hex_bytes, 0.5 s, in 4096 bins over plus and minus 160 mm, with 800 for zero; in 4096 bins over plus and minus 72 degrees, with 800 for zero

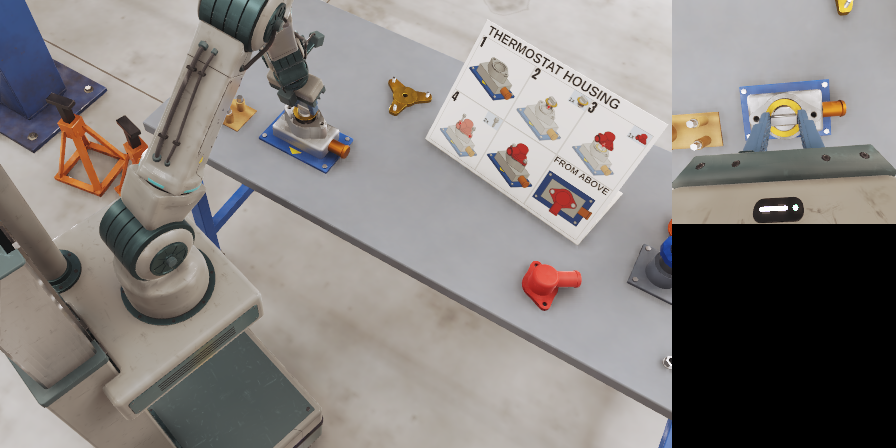R -45 1024 974, 17 95 28, 85 0 -53, 35. Base. Camera 1144, 2 84 54, 100 -2 0

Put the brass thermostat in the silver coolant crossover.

7C77FA89C800800800FEE800800800
